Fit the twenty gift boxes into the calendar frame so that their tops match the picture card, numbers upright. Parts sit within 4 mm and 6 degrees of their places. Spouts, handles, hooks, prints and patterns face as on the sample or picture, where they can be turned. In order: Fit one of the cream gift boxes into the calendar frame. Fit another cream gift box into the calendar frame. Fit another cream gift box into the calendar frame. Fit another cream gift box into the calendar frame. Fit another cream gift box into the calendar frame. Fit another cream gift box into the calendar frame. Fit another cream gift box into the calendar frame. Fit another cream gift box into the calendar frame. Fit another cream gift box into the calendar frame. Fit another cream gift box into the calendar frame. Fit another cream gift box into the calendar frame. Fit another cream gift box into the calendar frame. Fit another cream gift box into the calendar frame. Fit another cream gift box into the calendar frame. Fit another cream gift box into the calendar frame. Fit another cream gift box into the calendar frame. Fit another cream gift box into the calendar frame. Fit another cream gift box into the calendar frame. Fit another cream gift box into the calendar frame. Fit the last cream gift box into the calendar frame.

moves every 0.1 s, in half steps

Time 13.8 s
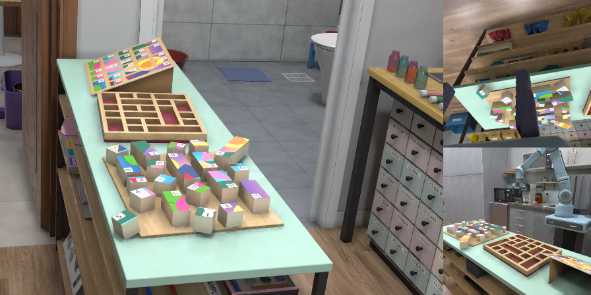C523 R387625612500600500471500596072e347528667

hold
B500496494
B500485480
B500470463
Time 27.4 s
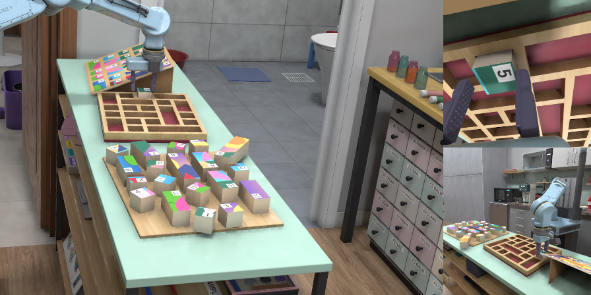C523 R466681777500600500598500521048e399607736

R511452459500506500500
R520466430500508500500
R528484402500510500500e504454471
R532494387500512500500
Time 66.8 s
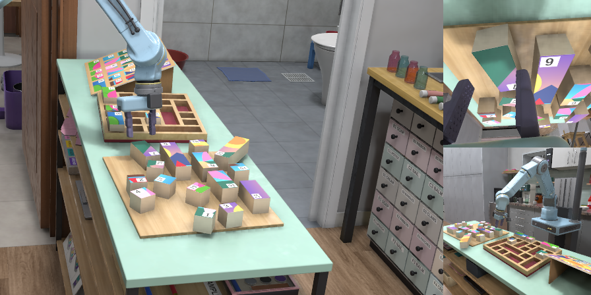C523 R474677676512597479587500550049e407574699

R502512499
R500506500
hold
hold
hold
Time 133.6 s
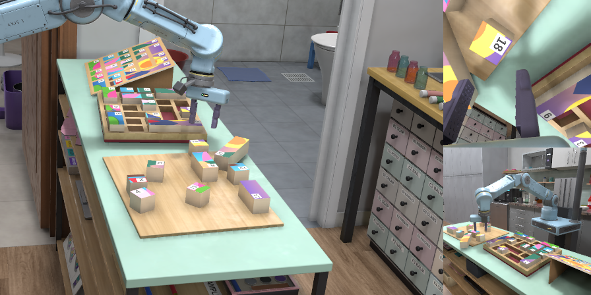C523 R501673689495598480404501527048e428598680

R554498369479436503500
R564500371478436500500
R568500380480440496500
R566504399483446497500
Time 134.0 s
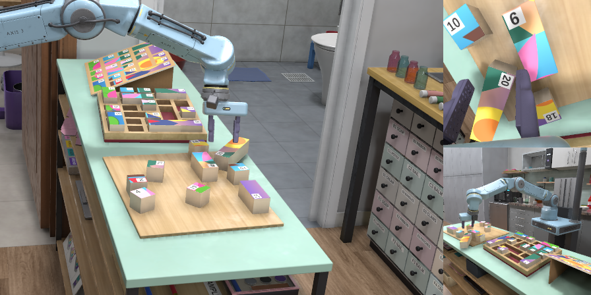C523 R514673661507594466402501481048e432605670

R557510421487456495500
R538520455491472495500
R520524477496486497500
R508522494
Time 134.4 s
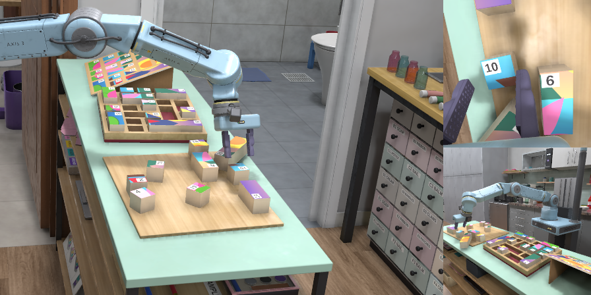C523 R523677649517591462409500459048e435614664

R503512501499498498500
hold
hold
R500500500
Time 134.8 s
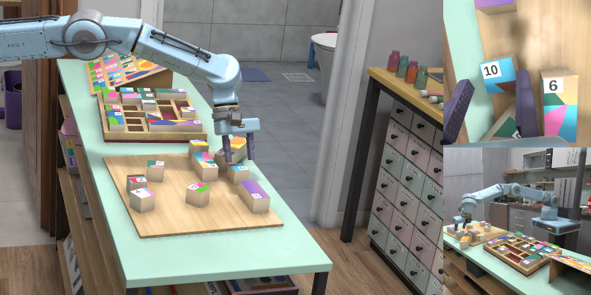C523 R523678649518591462409501458048e435614664

hold
hold
R502506499
R502514499
R500524500
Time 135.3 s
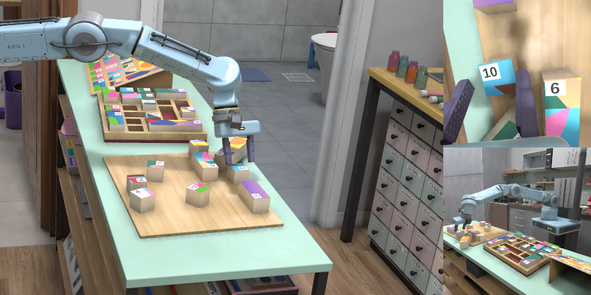C523 R524680649518591462409501458048e435615664

R500528500
R503526501
R504518503500502500492
R504512503
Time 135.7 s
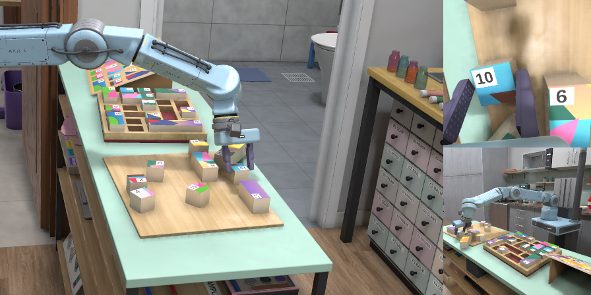C523 R524685649518591462409501459045e436620664

R503506501500500500487
R502502499
R502500499500500500494
hold
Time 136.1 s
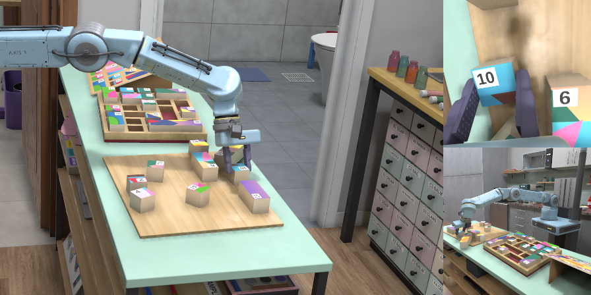C523 R525686649518591462409501459038e436621665

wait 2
R500498500
R500492500
R500480500
R498458501
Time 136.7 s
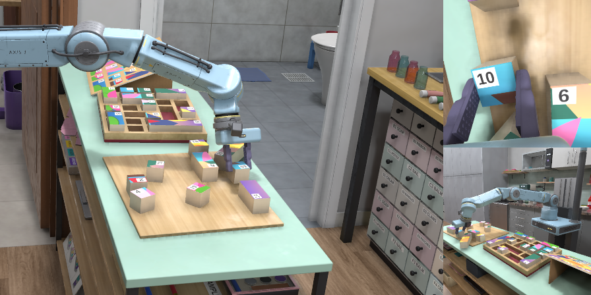C523 R525684649518591462409501459038e436620665

R499438503500498500500
R495438507500494500500
R487452515500490500500
R476472527500482500500
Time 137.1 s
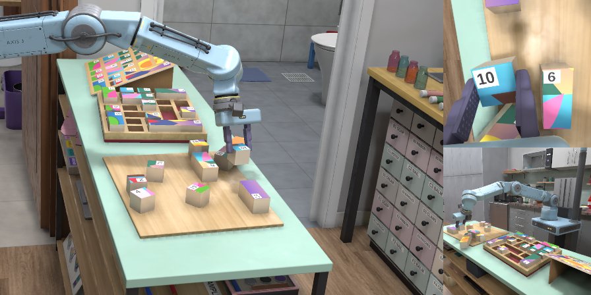C523 R523672651520591462411501455038e433609665

R466488541500474500500
R455498553500468500500
R446500562500462500500
R437500573501456502500
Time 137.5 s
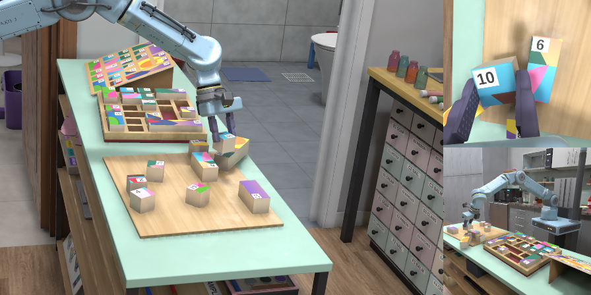C523 R514671662528590468424501435038e426590667

R434500579501454502500
R431500582500454500500e460436508
R424500586500452500500e459440511
R422500587501452502500
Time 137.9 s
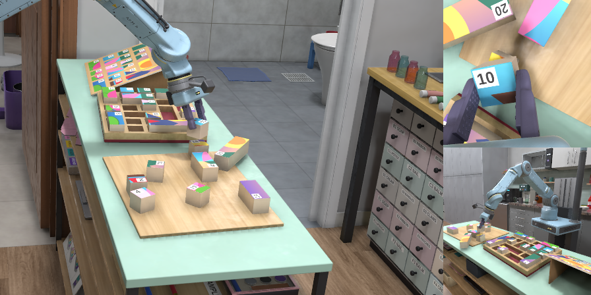C523 R498670680538590480452500412038e417575670

R420500588501452502500
R417500589500452500500
R415500590500452500500
R413502591501454502500
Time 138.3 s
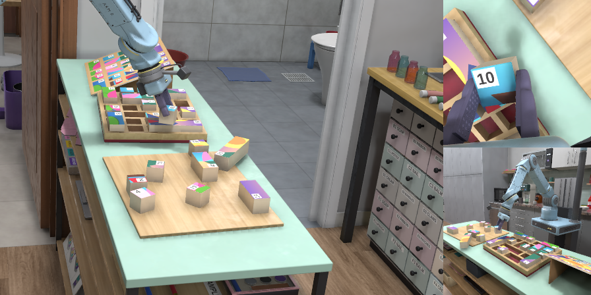C523 R480670700543590495487500401038e408566676

R413502587501456502500
R420504577500460500500
R439512557500470500500
R460524537500480500500
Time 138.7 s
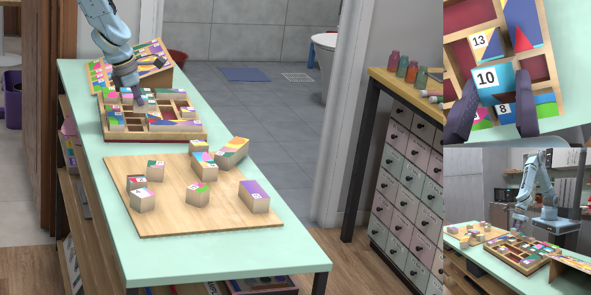C523 R463672716542590507516500401038e400561684

R482534518500490500500
R494536505
R500524500
R500512500
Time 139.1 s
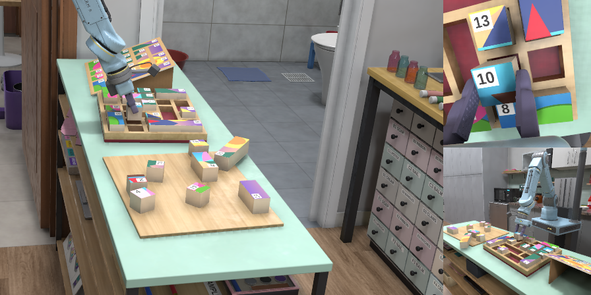C523 R460678718542590509521500402038e400563693

hold
hold
hold
R500502500
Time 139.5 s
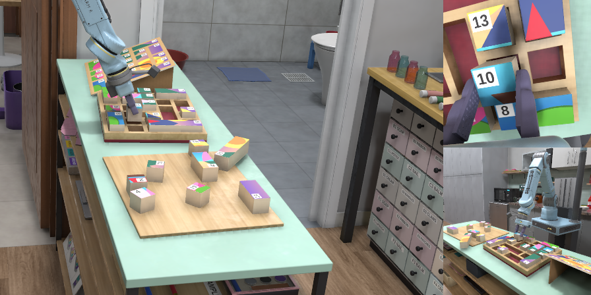C523 R460679718542590509521500402038e400564694

R500506500
R500508500
R502508499
R501508497500502500500
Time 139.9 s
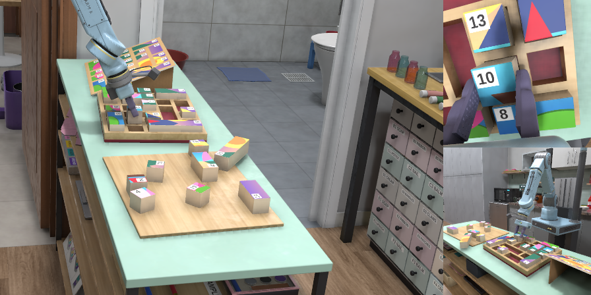C523 R461681718542590509521500402038e399565698

R500510500e488510539
R498510501e482514553
R500510500e477518562
R500510500e479520557
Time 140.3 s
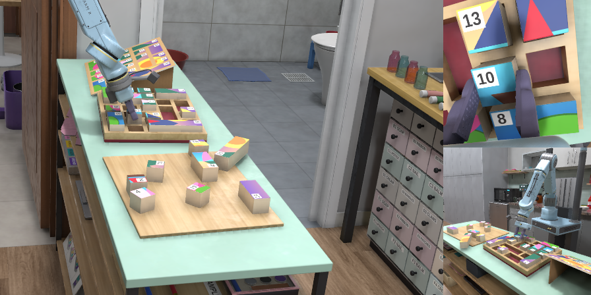C523 R460683718542591509520500402038e396568708

R501510502e488518539
R500510500e497512521
R502508499e501510511
R500508500500500500513e500508509
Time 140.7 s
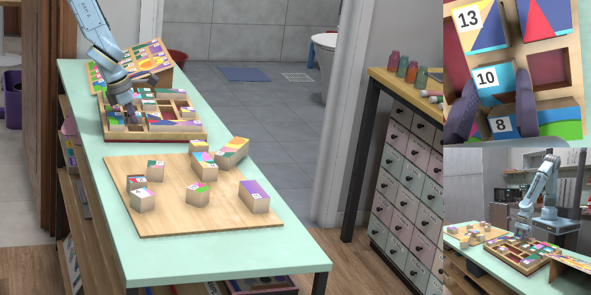C523 R461685718542591509520500402038e394571714

Re500504504
hold
hold
hold
hold
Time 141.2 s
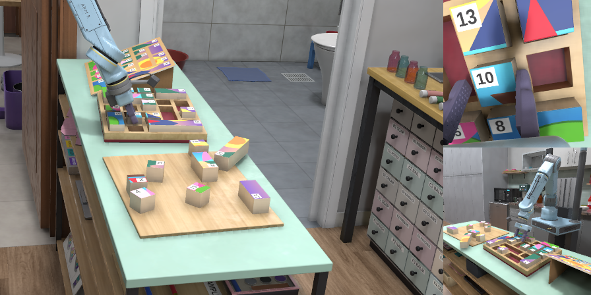C523 R460686718542590509520500402051e394571715

R500492500
R502482499
R503470496e492478479
R505460496e478478495
